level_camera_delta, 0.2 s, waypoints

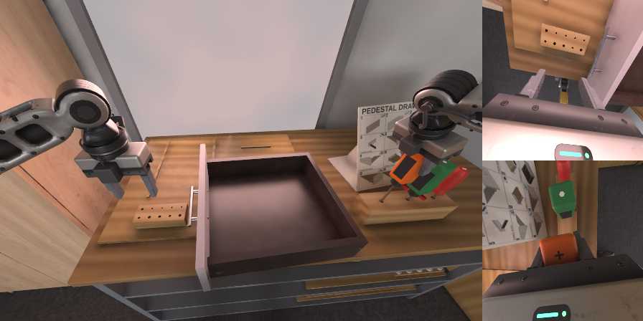R 440 316 346, 41 91 11, 26 0 -97, 42. L -238 330 268, 1 100 0, 100 -1 6, 66. Base. Camera 540, 0 66 75, 100 0 0

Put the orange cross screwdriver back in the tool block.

R499503500500500500490 L500500500500500500500
